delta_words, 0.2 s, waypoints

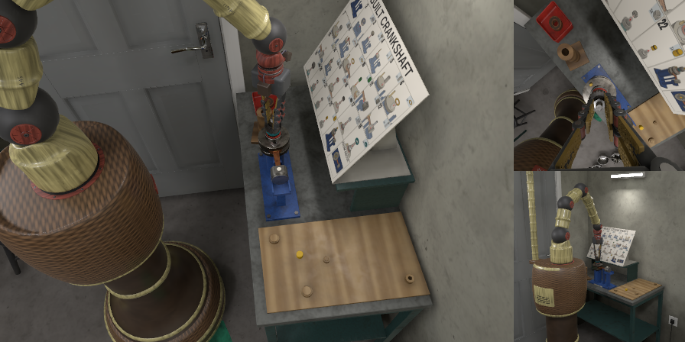R -14 829 763, -1 100 0, 87 1 -49, 21. Base. Camera 1096, -6 82 57, 100 7 0

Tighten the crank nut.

R away 1 cw 26 close 6 B500500500
